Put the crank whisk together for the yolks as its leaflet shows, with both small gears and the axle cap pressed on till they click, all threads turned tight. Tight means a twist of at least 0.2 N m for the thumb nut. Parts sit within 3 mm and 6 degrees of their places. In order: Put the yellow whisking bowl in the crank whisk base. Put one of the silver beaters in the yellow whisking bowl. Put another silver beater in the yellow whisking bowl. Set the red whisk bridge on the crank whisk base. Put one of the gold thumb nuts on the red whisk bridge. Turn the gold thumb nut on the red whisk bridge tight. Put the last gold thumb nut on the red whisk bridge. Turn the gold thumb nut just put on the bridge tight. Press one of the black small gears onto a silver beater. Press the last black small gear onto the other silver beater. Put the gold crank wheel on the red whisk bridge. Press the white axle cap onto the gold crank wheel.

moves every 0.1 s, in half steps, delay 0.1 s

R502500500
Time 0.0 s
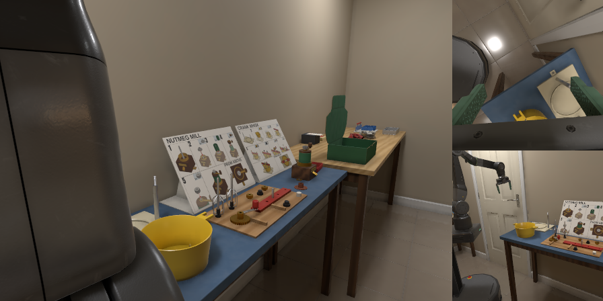C512 R408515369476597507456482588110e469425291

B500498502
B502493506
R502498498 B503486511
B505479517
B507472524
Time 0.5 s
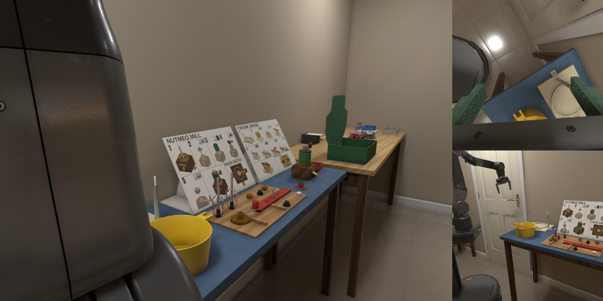C512 R409515368476597507454482587110e472425292

B509466529
B510460534
B512454539
B514448544
B515444547
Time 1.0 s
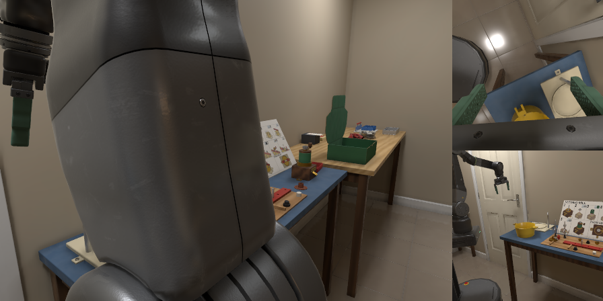C512 R418515365475597504444482581110e488425297

B516440551
B518437554
B519434557
B519432558
B519430560
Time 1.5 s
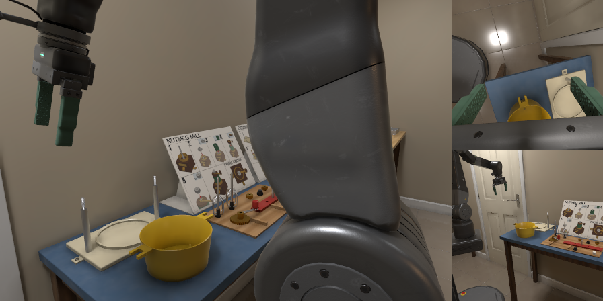C512 R433515362475597499429482568110e514425309

B520429560
B520429561
B520430560
B520431559
B519433557
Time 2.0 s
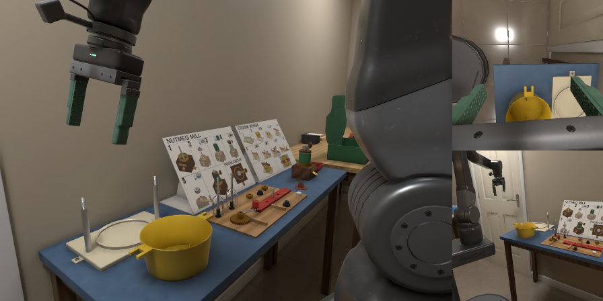C512 R450515363476597493415482550110e541425329

B518436555
B517439552
B516443549
B514448545
B512453541
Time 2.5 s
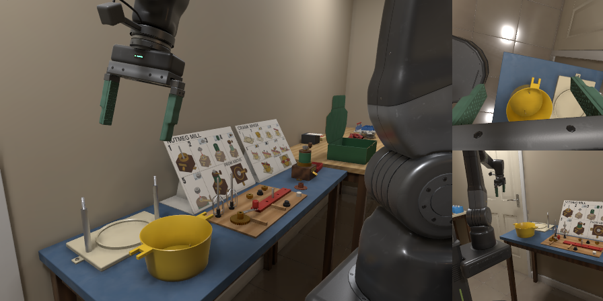C512 R464515367477597488407482533110e560425351

B511458536
B509463531
B508470525
B506477519
B504484514
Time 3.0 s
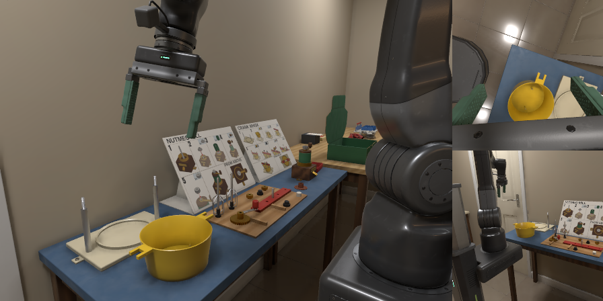C512 R472515370479597486404482522110e570425368

B502490508
hold
hold
hold
hold
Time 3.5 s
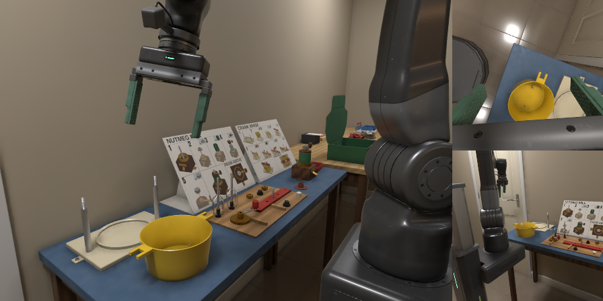C512 R473515371479597485404482520110e572425371

hold
R503492505500502500500
R508490512498504501500
R514504529499510503500
R522526543499516503500
R526544557499522506500
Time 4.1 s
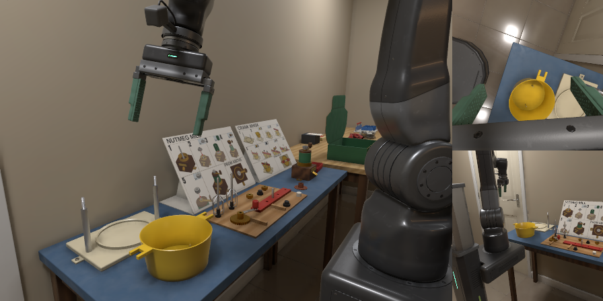C512 R475515374478596486405482523110e574425372

R528560563497528509460
R527580559494532509460
R523600549490534507460
R518612538487534506500
R514616532484532508500
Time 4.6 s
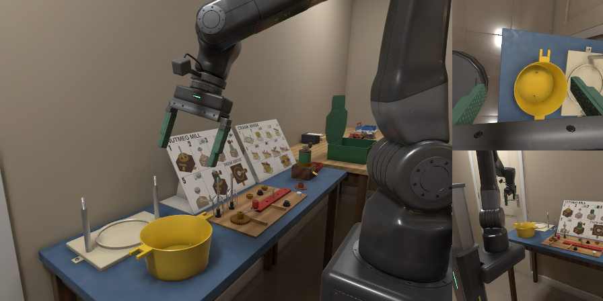C512 R481533388469594488415478548110e573425374

R511618524483528507460
R509618518483522504466
R507610510485516503500
R503596505487510502500
R504570502491504501500
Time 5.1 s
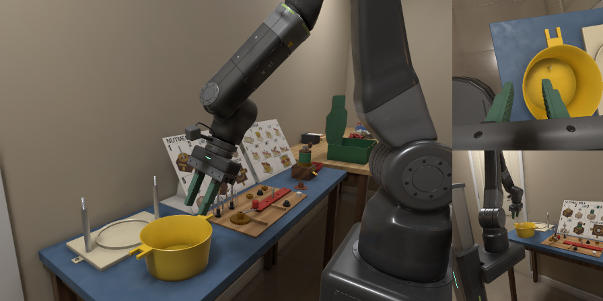C512 R484565394461590482430483569036e549431381

R503544501496502501500
R502520499
R502506499
hold
hold
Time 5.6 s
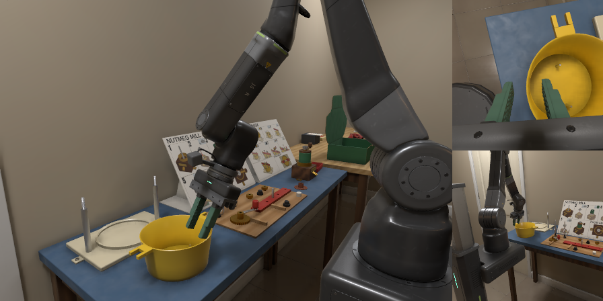C512 R484576394460589479432486572036e537437387

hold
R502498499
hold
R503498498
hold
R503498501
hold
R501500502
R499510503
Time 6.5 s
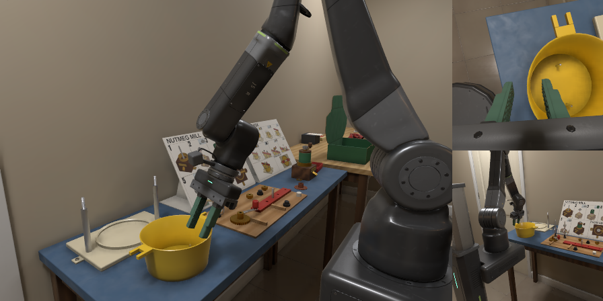C512 R484576394460589479432486572036e538436386

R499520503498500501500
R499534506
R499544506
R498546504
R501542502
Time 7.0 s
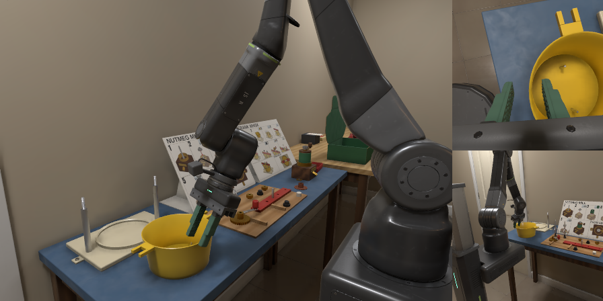C512 R483583395460589479432486572036e531441391

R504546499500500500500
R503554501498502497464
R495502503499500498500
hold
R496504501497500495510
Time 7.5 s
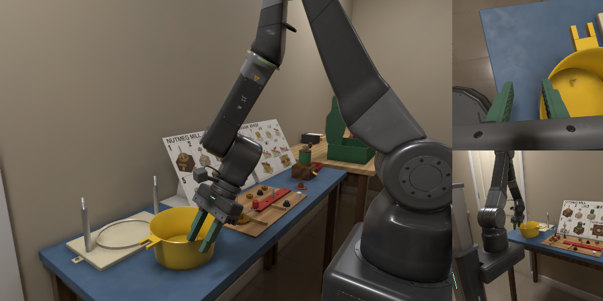C512 R483584395455587480432481571036e529442393

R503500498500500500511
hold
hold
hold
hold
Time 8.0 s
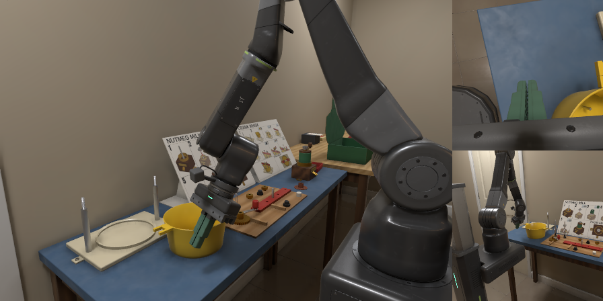C512 R483585395457588479432483571013e529442393

hold
R502484499
R503468501
R504460507500502500500
R508464516500504500500
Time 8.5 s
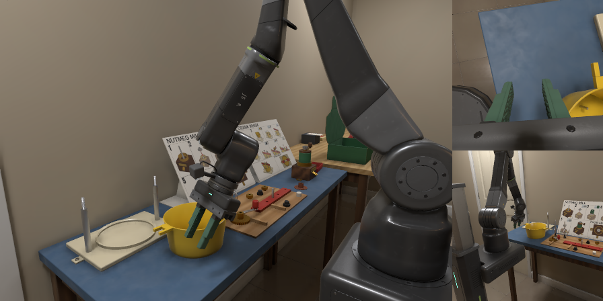C512 R483582395456588479432483571037e532440391

R517474539501508497500
R524482565501514497500
R531488578499516496500
R531490575499514496500
R522498555501510497500
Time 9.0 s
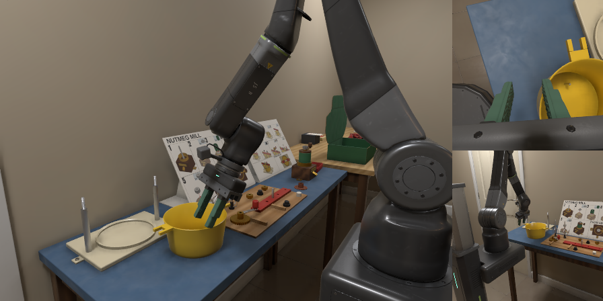C512 R488575408457589483438485577037e540436394

R513506530500508500500
R505508511
hold
hold
hold
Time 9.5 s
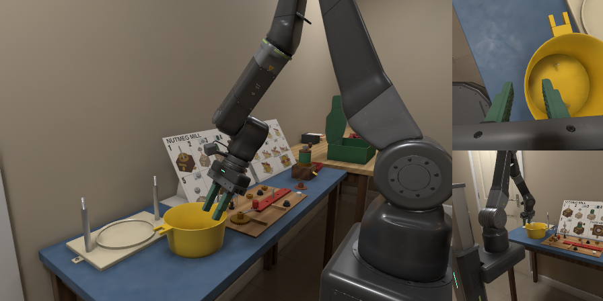C512 R491576416457589485443486581037e541437398

hold
hold
hold
R501500497
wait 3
R503510501
R501522502
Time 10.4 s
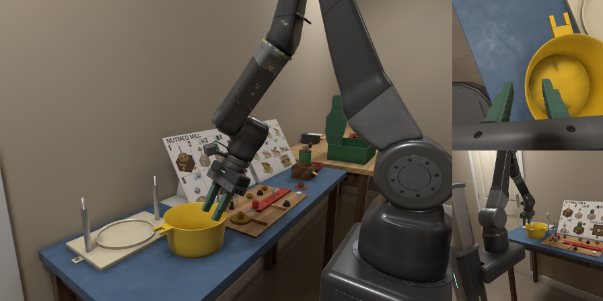C512 R490576416457589485443485581037e541437398

R500534500499500498500
R500544500
R500546500
R500544500
R502536499
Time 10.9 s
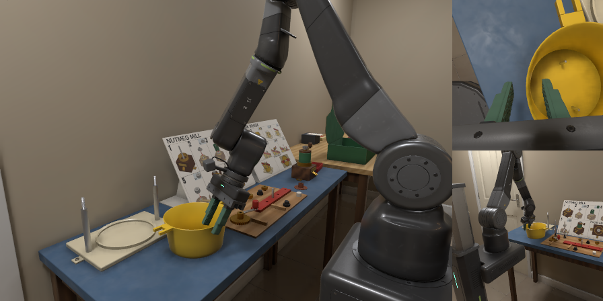C512 R490587416457589485443486581037e533443404

R502526499
R503512501
R502504499
hold
R502500499500500500463
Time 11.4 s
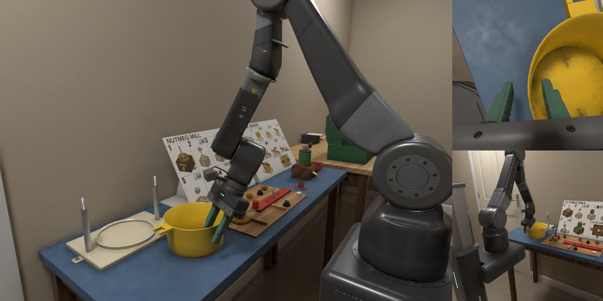C512 R490592416457589485443486581037e529447408

hold
hold
hold
hold
hold
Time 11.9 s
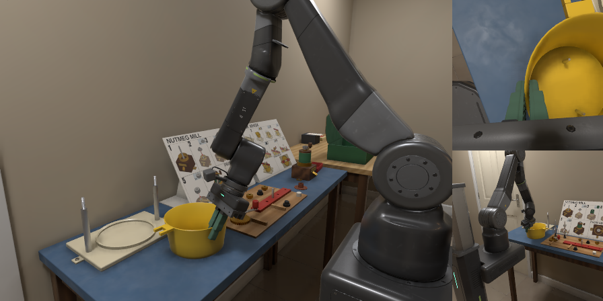C512 R490592416457589485443486581004e529447408

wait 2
R502482499
R502466499
R496454501
R484450501503498501500
R455450504503492501500
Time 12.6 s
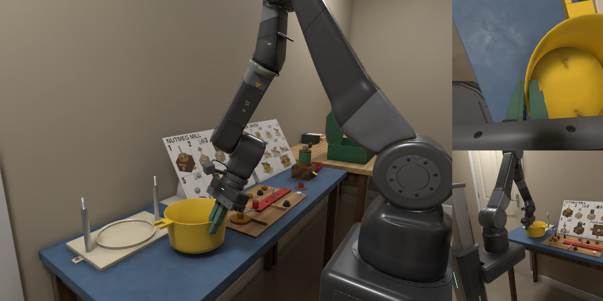C512 R490586416458589484443487581004e532443404

R425454507501488502500
R403458509501484502500
R393458513501482502500
R389454514501486502500
R390450516502492503500
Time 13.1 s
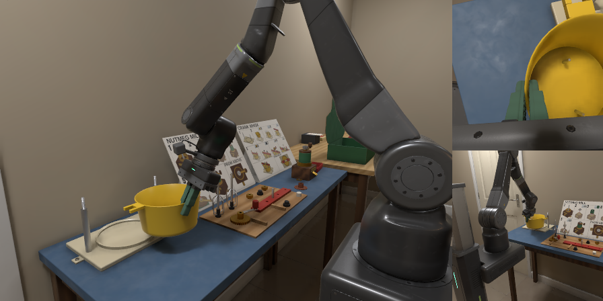C512 R470575418461590479433488573004e531442398

R397450518
R408454525
R431472527501504502500
R452492525
R472512516
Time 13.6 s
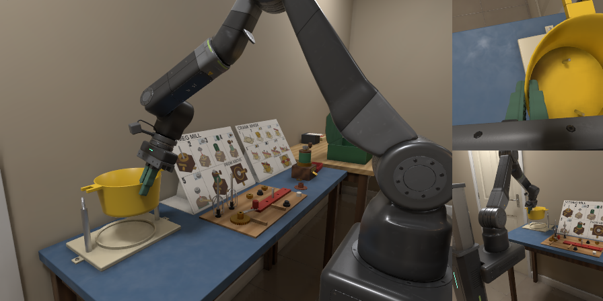C512 R444564424461590479431487572004e523447398

R488522508
R499518503
hold
hold
hold
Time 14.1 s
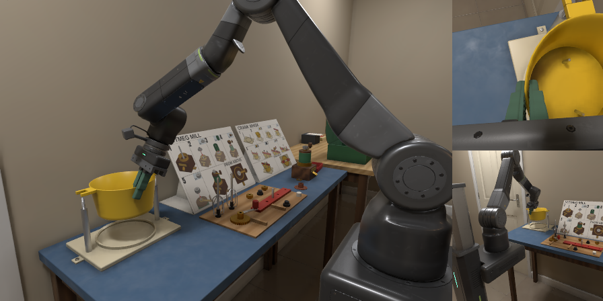C512 R440568426461590479432487572004e519451400

hold
R499506503503498505500
R498514504503498508500
R499528503
R501536502501500502500
R503534501
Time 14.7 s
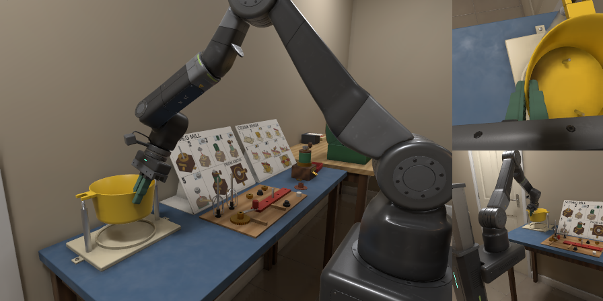C512 R439573427458589479432485571004e518453401

R502524499
R502510499
R502502499
R503498501
hold
hold
